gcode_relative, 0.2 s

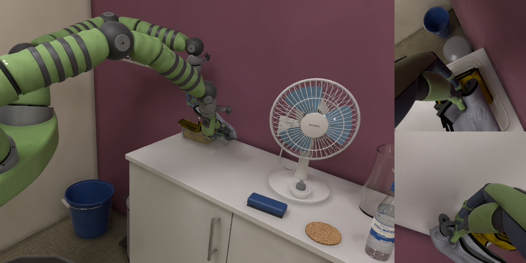R 767 267 910, 57 73 -38, -39 -17 -91, 5, tips 18 30 147, 22 50 143, 6 51 144. L 710 413 957, 50 -34 -80, 60 -53 60, 9, tips 10 -35 145, 16 -55 147, 6 -62 143. Camera 490 -1028 1429, 13 92 -38, 99 -11 7

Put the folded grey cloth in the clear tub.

T1 G91 G1 X1.9 Y10.5 Z-0.1 A-3.5 B-1.1 C2.9 S0.0
T2 G91 G1 X-7.2 Y7.0 Z-10.4 A-1.2 B-0.8 C-1.3 S0.0
